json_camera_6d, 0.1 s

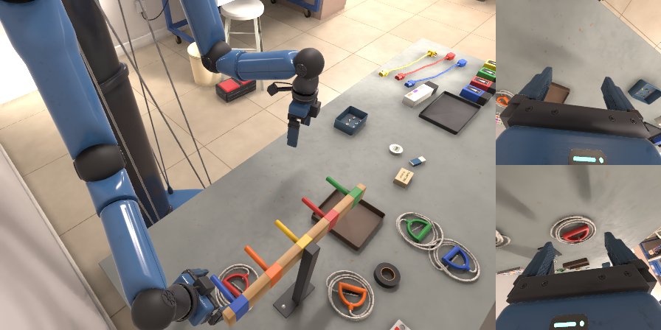R -75 296 769, 39 21 90, -66 -61 43, 94. L 151 -99 974, 1 67 75, 46 -66 59, 94. Base. Camera 1644, -1 -67 -75
{"right": {"position": [-0.075, 0.296, 0.769], "rotation": [-0.641, 0.761, 0.100, -0.661, -0.614, 0.431], "gripper": 0.094}, "left": {"position": [0.151, -0.099, 0.974], "rotation": [-0.886, -0.339, 0.316, 0.463, -0.664, 0.587], "gripper": 0.094}, "base": [0.000, 0.000, 0.000]}

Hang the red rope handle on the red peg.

{"right": {"position": [-0.064, 0.309, 0.775], "rotation": [-0.532, 0.841, 0.097, -0.735, -0.515, 0.441], "gripper": 0.094}, "left": {"position": [0.152, -0.099, 0.974], "rotation": [-0.886, -0.340, 0.315, 0.463, -0.664, 0.587], "gripper": 0.094}, "base": [0.000, 0.000, 0.000]}
